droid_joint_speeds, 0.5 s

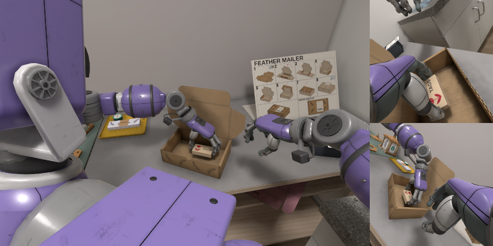R joints 104 81 -72 113 118 -40 -38, 498 -227 174, 19 28 -94, 54 77 34, 35, tips 15 22 124, 24 72 125, 7 72 125, -10 40 66. L joints 110 23 -88 79 100 -53 -35, 551 -43 49, 0 0 -100, -10 99 0, 72, tips 15 0 124, 24 -87 125, 6 -88 126, -10 -43 57. Torso joints 333. Base. Camera 45 -249 558, 72 40 -57, 43 -90 -7

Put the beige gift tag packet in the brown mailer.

[0.00, 0.00, 0.00, 0.00, 0.00, 0.00, 0.00, 0.63, 0.000, 0.000, 0.000, 0.000, 0.000, 0.000, 0.000, 0.000, 0.000, 0.000, 0.000, 0.000, -0.09, -0.03, -0.02, -0.08, -0.02, 0.06, -0.08, 0.36, 0.000, 0.000, 0.000, 0.000, 0.000, 0.000, 0.000, 0.000, 0.000, 0.000, 0.000, 0.000, 0.000, 0.000, 0.000, 0.000]
